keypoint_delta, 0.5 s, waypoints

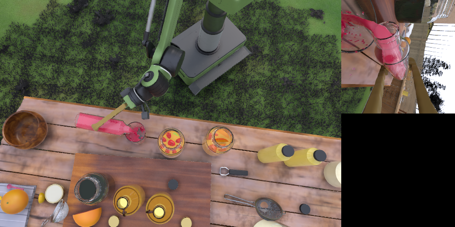R -256 837 185, -80 34 -49, -11 -89 -44, 60. Camera 959, 0 97 26, 100 0 0

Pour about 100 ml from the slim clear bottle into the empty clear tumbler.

R502499500493477493501513510
